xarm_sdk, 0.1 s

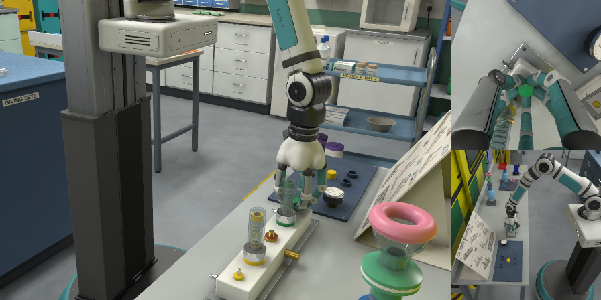R 550 -212 56, 0 0 -100, 93 -37 0, 22, tips 0 -18 146, 17 -6 146, 11 16 147, -11 16 147, -18 -6 146. Base. Camera 720 -1065 515, -35 86 -38, 92 39 4
arm.set_servo_cartesian([550.3, -211.9, 56.3, 179.8, 0.0, 68.4])
arm.set_gripper_position(119)
arm.move_thumb(0.0, -17.7, 145.7)
arm.move_index(16.8, -5.9, 146.1)
arm.move_middle(11.0, 16.1, 146.5)
arm.move_ring(-11.2, 16.5, 146.7)
arm.move_little(-17.7, -6.1, 146.4)
base.move(0.0, 0.0, 0.0)

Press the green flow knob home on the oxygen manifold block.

arm.set_servo_cartesian([549.5, -211.1, 57.4, 180.2, -0.1, 68.4])
arm.set_gripper_position(122)
arm.move_thumb(0.0, -18.1, 144.7)
arm.move_index(16.8, -5.9, 144.7)
arm.move_middle(11.3, 16.6, 145.7)
arm.move_ring(-11.2, 16.9, 146.0)
arm.move_little(-17.9, -6.2, 145.3)
base.move(-0.1, 0.0, 0.0)
